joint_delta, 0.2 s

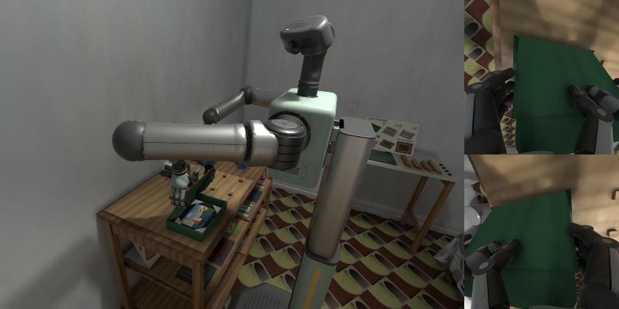R joints 89 31 -105 109 -63 -5 -96, 473 -56 192, 4 22 -98, -13 -97 -22, 84, tips 0 -46 145, 23 50 146, 0 55 146, -23 51 147. L joints 93 35 -111 111 -58 -2 -100, 473 89 190, 2 -23 -97, 10 -97 23, 88, tips 0 53 145, 23 -51 147, 0 -52 146, -23 -51 147. Torso joints 865. Base. Camera -17 778 798, 34 -84 -43, -91 -40 6

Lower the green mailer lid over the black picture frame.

R485486483504509474517483t500501500i500497501m500493501r500496500 L482486488502501475510496t500497500i500500500m500501500r500505500 B500500500
